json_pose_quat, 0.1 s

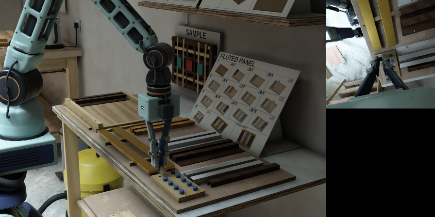R 321 -302 936, 0 0 -100, 100 -1 0, 10. Base. Camera -220 -1288 1418, 47 83 -29, 87 -49 0
{"arm": {"position": [0.321, -0.302, 0.936], "rotation": [0.001, -0.711, -0.703, 0.000], "gripper": 0.010}, "base": [0.000, 0.000, 0.000]}

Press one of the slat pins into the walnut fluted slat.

{"arm": {"position": [0.325, -0.261, 0.950], "rotation": [0.001, -0.711, -0.704, 0.001], "gripper": 0.000}}
